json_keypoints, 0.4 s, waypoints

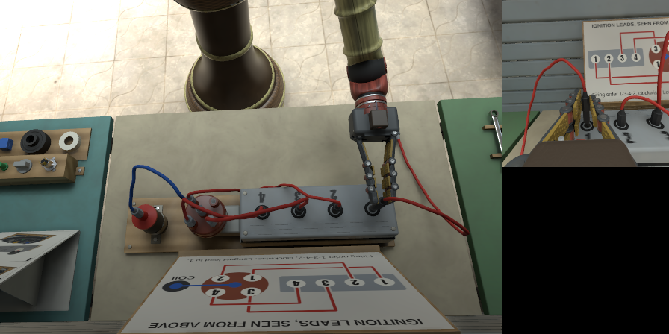R 943 129 183, 95 -29 -10, -29 -96 0, 17. Camera 1055 -133 882, -34 4 -94, 31 95 -7
{"arm": {"points": [828.6, 164.0, 195.1, 948.2, 147.1, 183.0, 937.6, 111.9, 183.1]}}

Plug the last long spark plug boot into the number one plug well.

{"arm": {"points": [827.3, 162.2, 193.4, 944.6, 137.3, 182.3, 938.8, 118.1, 182.3]}}
